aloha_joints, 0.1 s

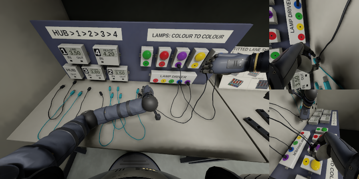R joints 89 94 -71 121 114 -50 -77, 481 -336 1070, 74 -6 -67, 7 100 0, 4, tips 16 32 124, 16 58 126, 7 45 63, -10 43 56, -22 42 51. L joints 47 4 -72 104 -8 -97 11, 515 -48 844, 50 51 -70, -71 70 0, 15, tips 15 -26 124, 15 -68 125, 6 -43 74, -10 -40 66, -21 -40 59. Torso joints 619. Base. Head 0 48. Camera 129 0 1328, 67 0 -74, 0 -100 0
[0.815, 0.063, -1.263, 1.822, -0.134, -1.697, 0.187, 0.15, 0.015, -0.026, 0.124, 0.015, -0.068, 0.125, 0.006, -0.043, 0.074, -0.010, -0.040, 0.066, -0.021, -0.040, 0.059, 1.557, 1.632, -1.238, 2.110, 1.983, -0.865, -1.352, 0.05, 0.016, 0.032, 0.124, 0.016, 0.058, 0.126, 0.007, 0.045, 0.063, -0.010, 0.043, 0.056, -0.022, 0.042, 0.051, 0.619, 0.000, 0.000, 0.000, 0.001, 0.838]

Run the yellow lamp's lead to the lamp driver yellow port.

[0.803, 0.070, -1.272, 1.811, -0.145, -1.676, 0.197, 0.11, 0.015, -0.028, 0.124, 0.015, -0.064, 0.125, 0.006, -0.043, 0.075, -0.010, -0.040, 0.066, -0.022, -0.040, 0.059, 1.558, 1.632, -1.238, 2.109, 1.983, -0.865, -1.352, 0.00, 0.018, 0.050, 0.118, 0.019, 0.041, 0.119, 0.007, 0.045, 0.063, -0.011, 0.043, 0.056, -0.022, 0.042, 0.050, 0.619, 0.000, 0.000, 0.000, 0.000, 0.838]
